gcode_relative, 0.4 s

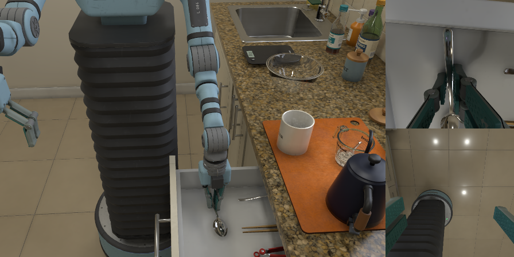R 552 -212 359, 0 0 -100, 0 -100 0, 120. L 453 253 18, 5 0 -100, -8 100 0, 9. Camera 1135 143 829, -79 6 -61, 7 100 1

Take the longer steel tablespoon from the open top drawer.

T1 G91 G1 X0.0 Y-0.1 Z0.0
T2 G91 G1 X0.4 Y0.0 Z17.7 A0.0 B0.0 C0.0 S0.0
